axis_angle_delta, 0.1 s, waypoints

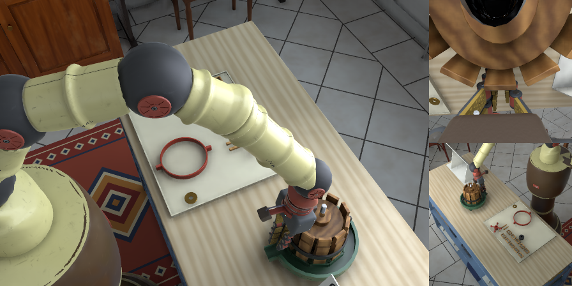R 505 -351 101, -16 6 -98, -32 -95 0, 9. Base. Camera 127 -645 1163, 34 48 -81, 78 -62 -5

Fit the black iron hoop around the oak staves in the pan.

position: 0.0 0.1 -0.4; rotation: 0.58 -0.67 -0.46 0.1; gripper: 2.4
base: 0.0 0.0 0.0
